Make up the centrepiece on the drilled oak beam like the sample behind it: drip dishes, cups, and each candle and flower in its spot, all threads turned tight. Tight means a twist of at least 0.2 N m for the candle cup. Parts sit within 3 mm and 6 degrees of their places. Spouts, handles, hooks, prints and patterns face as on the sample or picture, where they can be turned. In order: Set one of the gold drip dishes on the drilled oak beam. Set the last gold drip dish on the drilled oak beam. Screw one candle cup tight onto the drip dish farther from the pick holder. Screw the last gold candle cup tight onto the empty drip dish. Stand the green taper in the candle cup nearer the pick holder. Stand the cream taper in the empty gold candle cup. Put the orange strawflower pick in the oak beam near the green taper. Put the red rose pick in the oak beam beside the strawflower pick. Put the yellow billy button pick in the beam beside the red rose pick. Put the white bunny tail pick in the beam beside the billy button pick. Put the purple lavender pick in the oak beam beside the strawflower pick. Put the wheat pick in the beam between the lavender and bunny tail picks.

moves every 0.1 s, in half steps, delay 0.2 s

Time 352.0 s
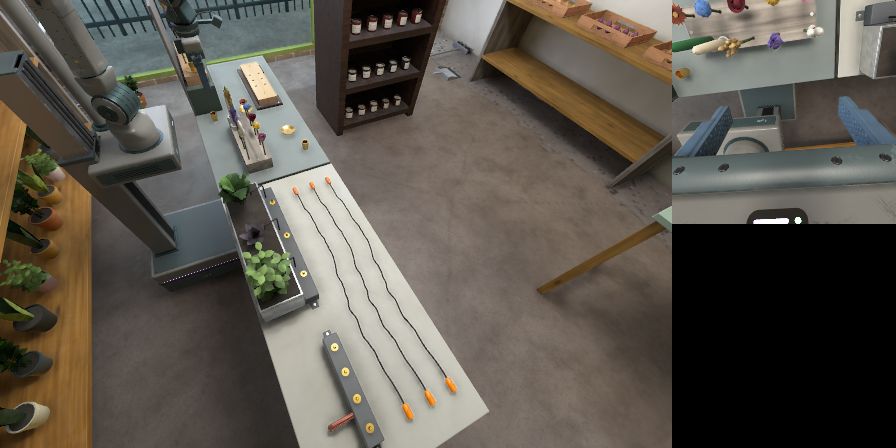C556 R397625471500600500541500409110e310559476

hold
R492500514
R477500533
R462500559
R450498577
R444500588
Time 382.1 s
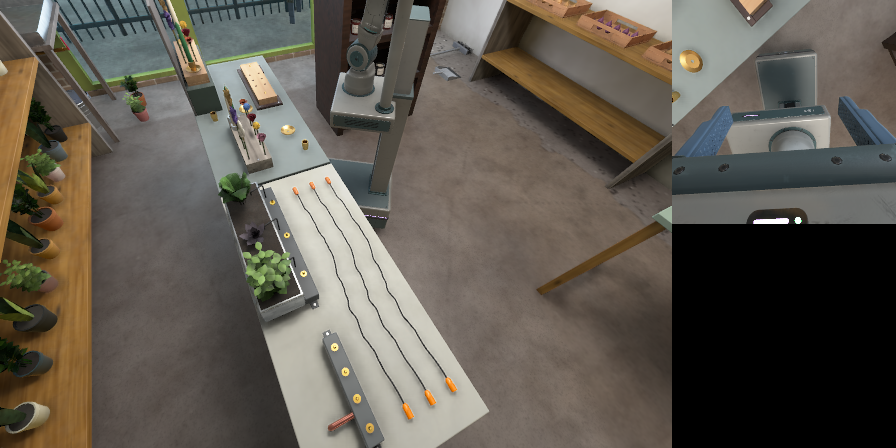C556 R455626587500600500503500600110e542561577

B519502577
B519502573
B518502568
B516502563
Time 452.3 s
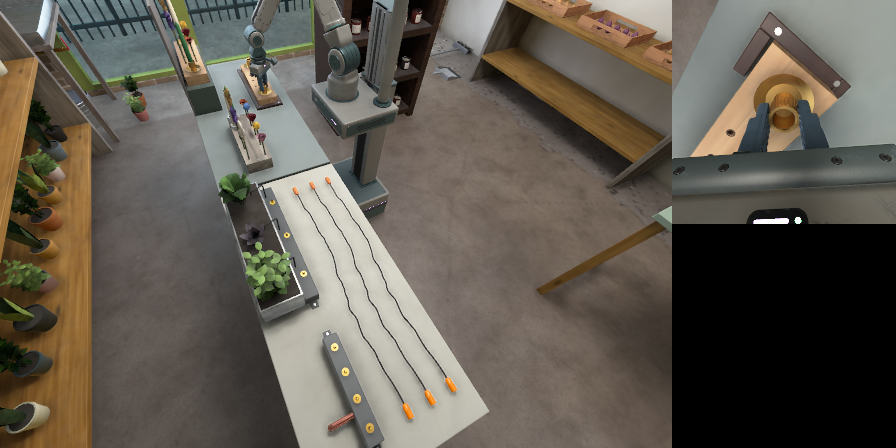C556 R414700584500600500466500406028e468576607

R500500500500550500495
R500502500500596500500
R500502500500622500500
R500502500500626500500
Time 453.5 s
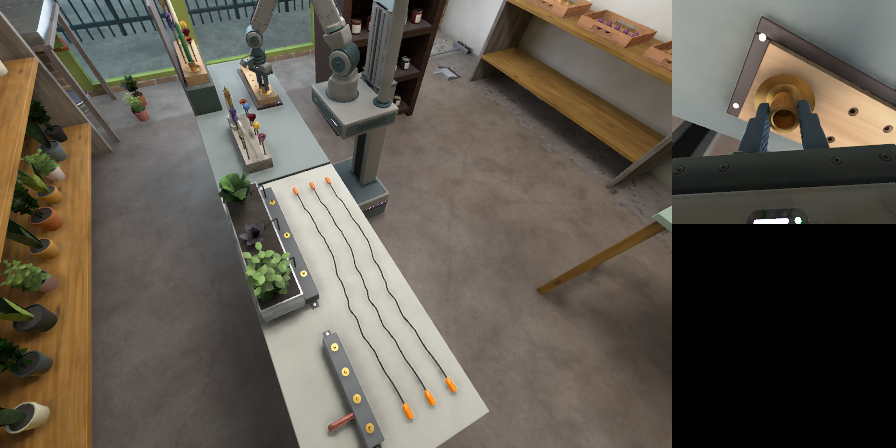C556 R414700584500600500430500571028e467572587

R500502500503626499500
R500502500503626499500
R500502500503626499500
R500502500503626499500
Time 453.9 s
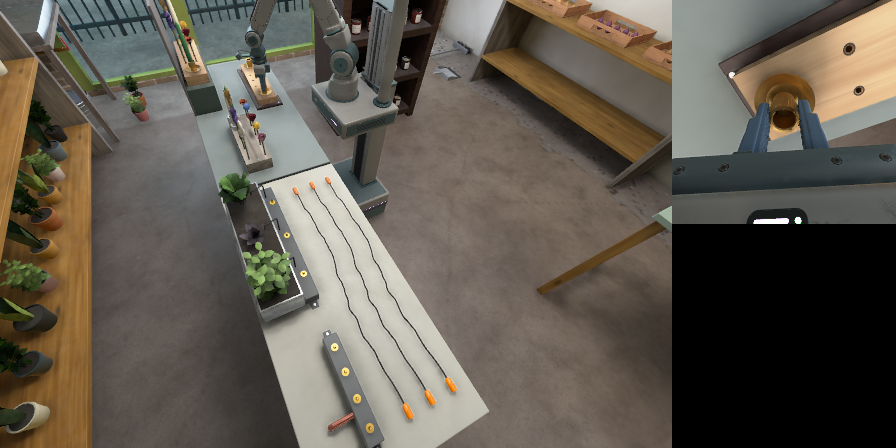C556 R414700584500600499511501599028e466571580

R500502500503626499500
R500502500503626499500
R500502500503626499500e495502469
R500502500503626499500
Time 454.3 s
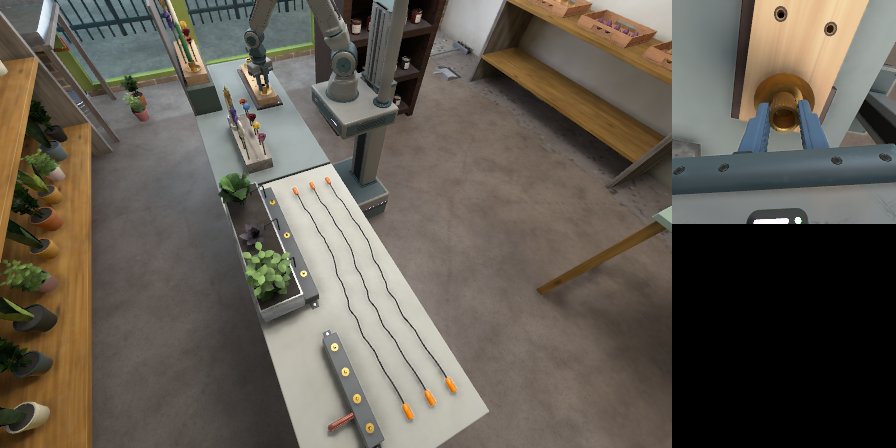C556 R414700584500600499584500554028e466571573

R500502500503626499500
R500502500503626499500
R500502500502626501500
R500502500502626501500
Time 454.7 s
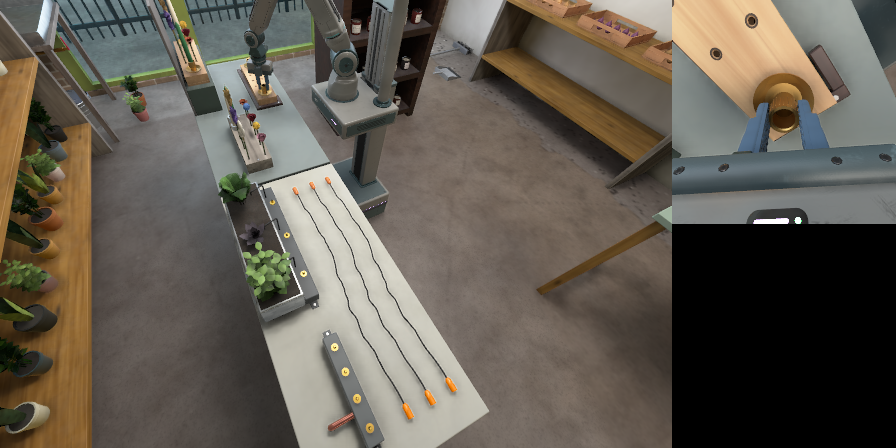C556 R414700584500600500590500457028e465572566

R500502500502626501500
R500502500502618501500
R500500500502576501500
R500500500500530500500
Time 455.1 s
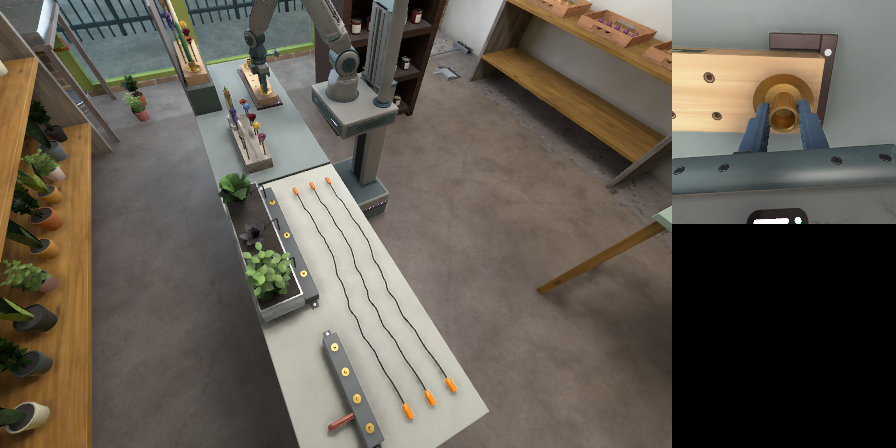C556 R414700584500600499534500406028e464574558

hold
hold
R500500500503500499510
R500500500503492499500
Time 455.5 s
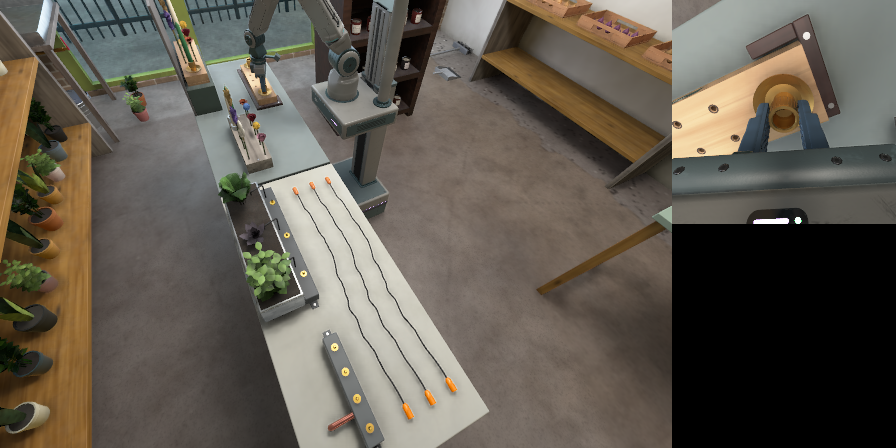C556 R414700584500600499512499401028e464574557

R500500500500450500500
R500500500498404499500
R501498503500380500500
R500500500500374500500e506490544
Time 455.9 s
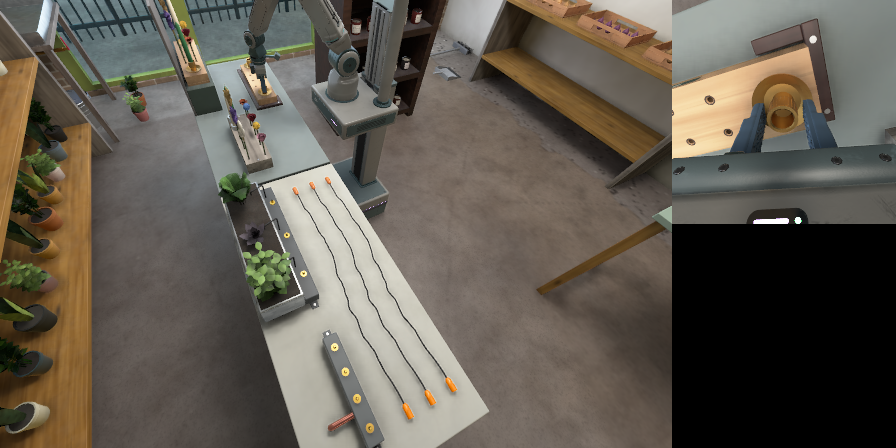C556 R414700584500600500553500415038e464573560

R500500500500374500500
R499500502498374499500
R500500500499374497500
R501500498501374498500
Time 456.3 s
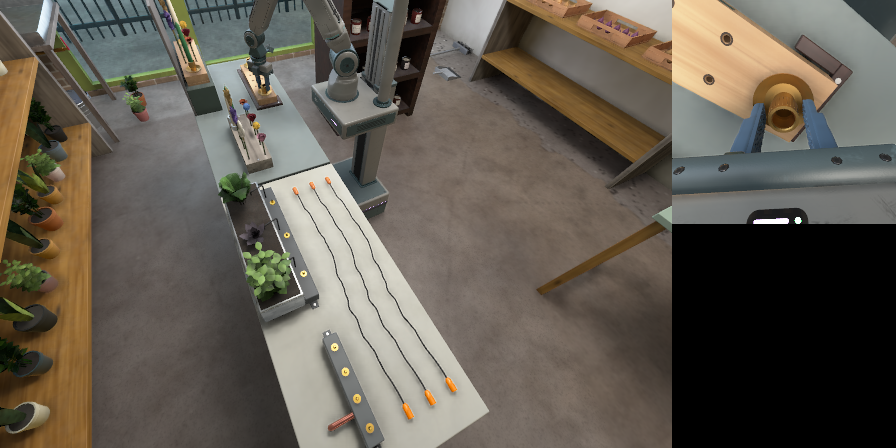C556 R414700584500600500597500477038e465572568

R500500500500374500500
R500500500498374499500
R500500500498374499500
R500500500498374499500
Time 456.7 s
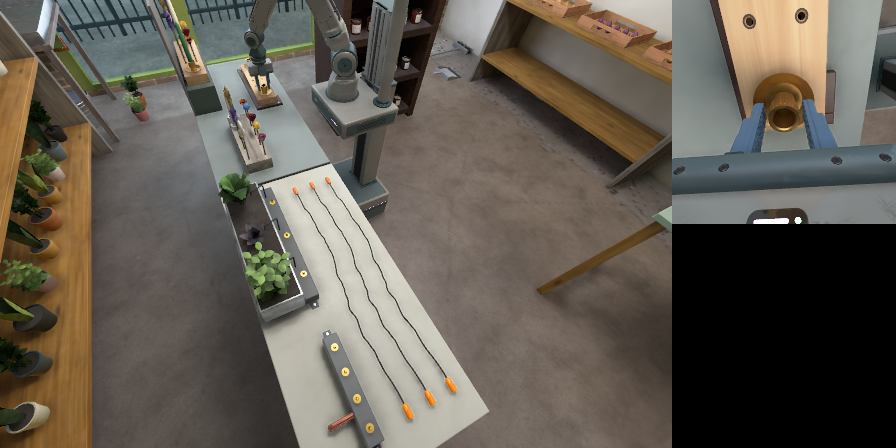C556 R414700584500600500579500562038e466571574

R502500501500374500500
R500500500500374500500
R500500500500374500500
R500500500501374498500e501504540
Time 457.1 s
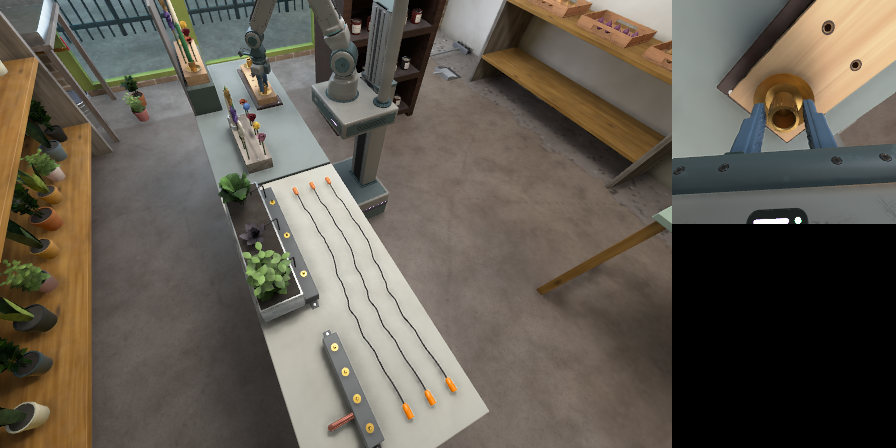C556 R414700584500600500501500600038e467571581

R500500500501374498500
R500500500498374499500
R500500500498374499500
R500502500498374499500
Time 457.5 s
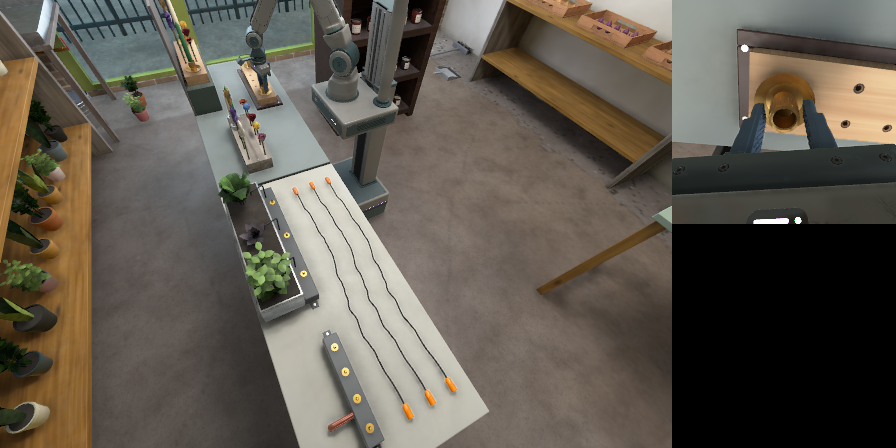C556 R414700584500600500423500563038e467572589

R500502500500374500500
R500500500500374500500
R501500498500374500500
R500500500498374499500
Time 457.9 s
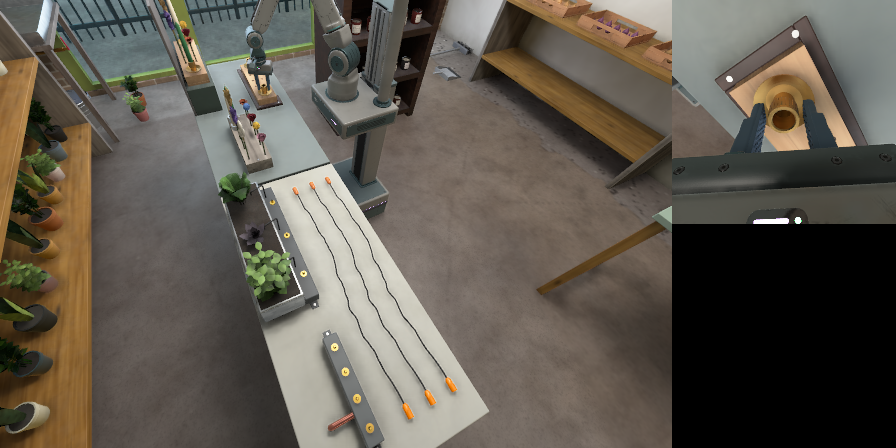C556 R414700584500600500402500479038e468573596

R500500500498374499500
R500500500500384500500
R500500500500424500500
R500500500500470500485
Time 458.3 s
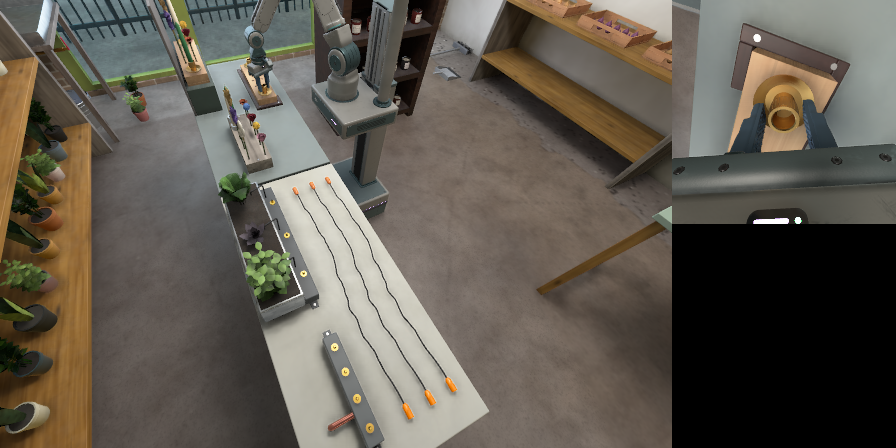C556 R414700584500600500453500412038e468576605

R500500500
hold
hold
R501500498500508500500
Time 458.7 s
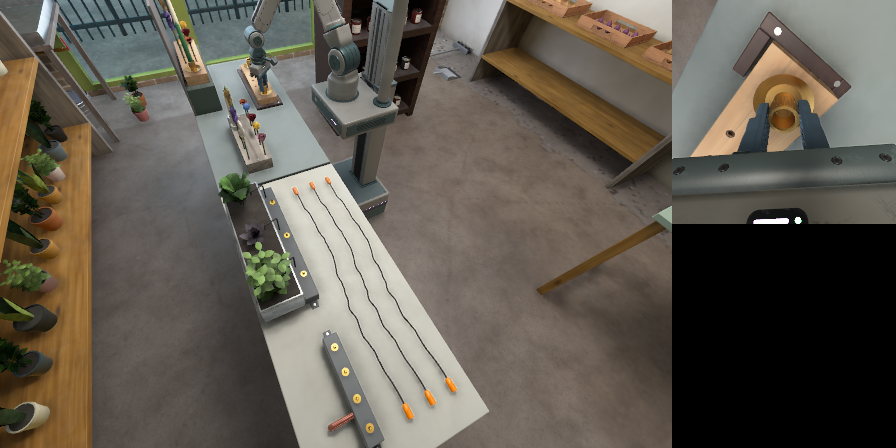C556 R414700584500600500465500406028e468577607

R501500498500550500500
R501500498500596500500
R501500498500620500500
R500500500500626500500
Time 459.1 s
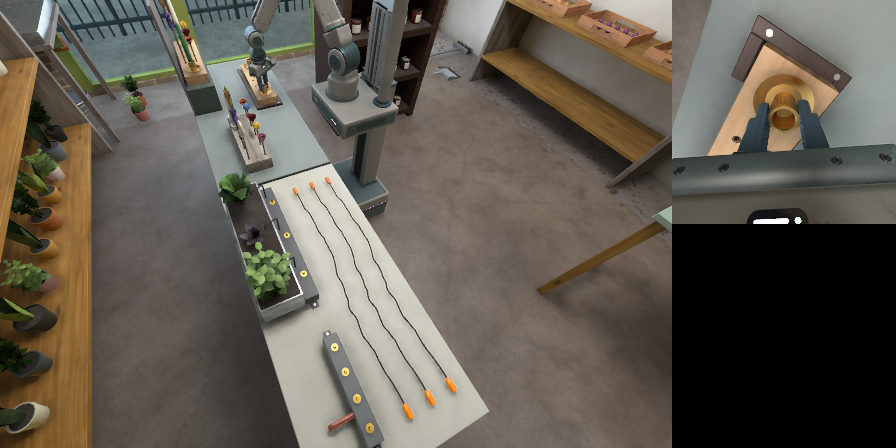C556 R414700584500600500437500423028e468575603

R500500500502626501500
R500500500502626501500
R500500500502626501500e499492464
R500500500502626501500
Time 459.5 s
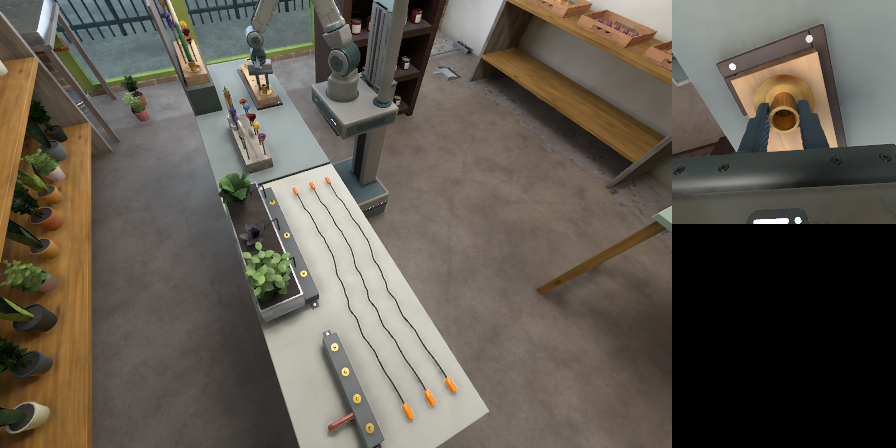C556 R414700584500600500400500500028e467573594

R500500500502626501500
R500500500503626499500
R500500500503626499500
R500500500503626499500
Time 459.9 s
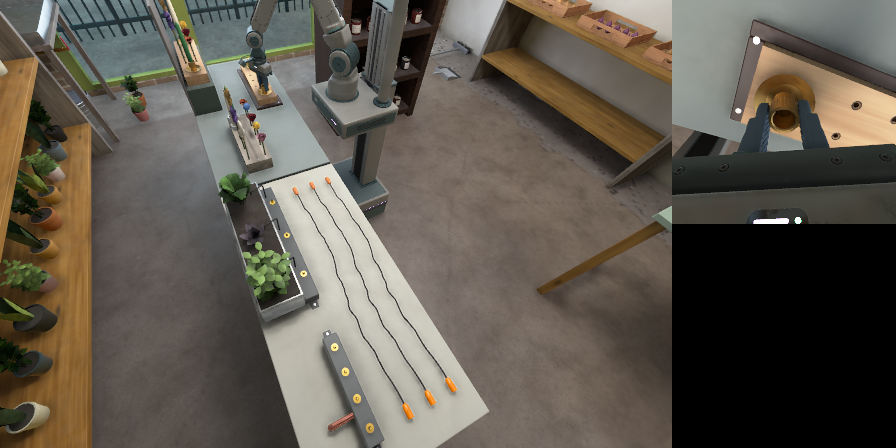C556 R414700584500600499447501585028e467572587

R500500500503626499500
R500500500503626499500
R500500500503626499500
R500500500503626499500
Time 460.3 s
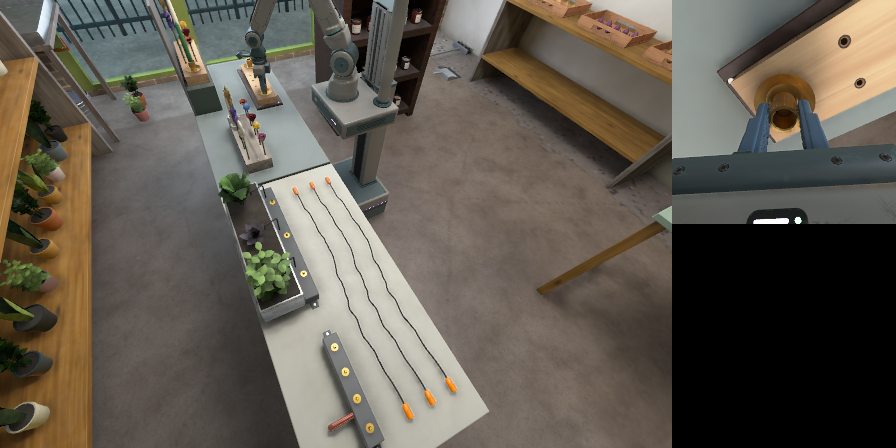C556 R414701584500600499522501598028e466571580

R500500500503626499500
R500500500503626499500e497502470
R500498500501626498500
R500498500501626498500
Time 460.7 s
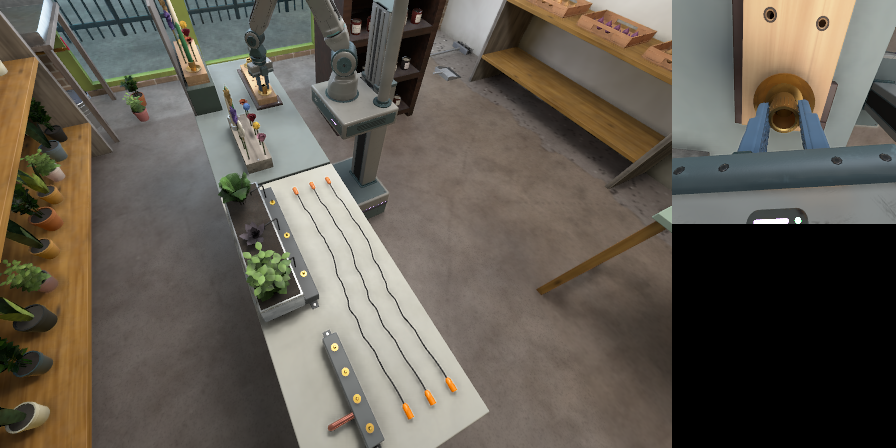C556 R414701584499600499594501534028e466571573

R500498500501626498500
R500498500501626498500
R500498500501626498500
R500498500501626498500
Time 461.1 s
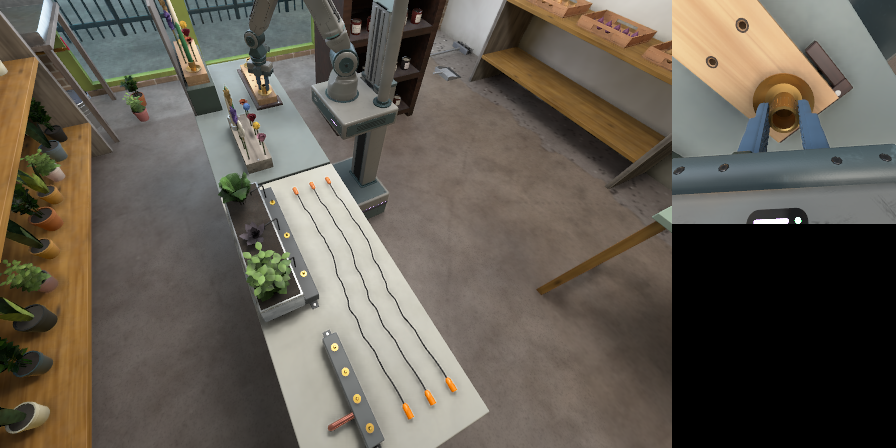C556 R414701584500600500585500448028e465572566

R500498500500626500500
R500498500502618501500
R500498500500576500500
R500498500500530500500
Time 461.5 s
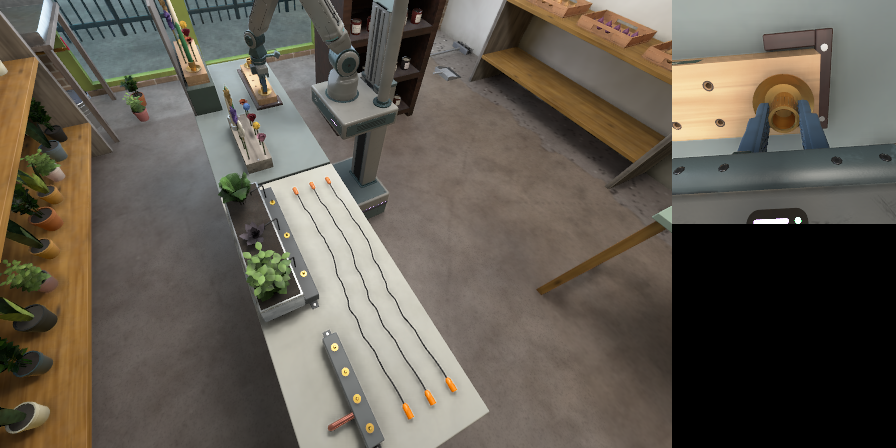C556 R414701584500600500525500403028e464574558

hold
hold
R500498500500500500510
hold
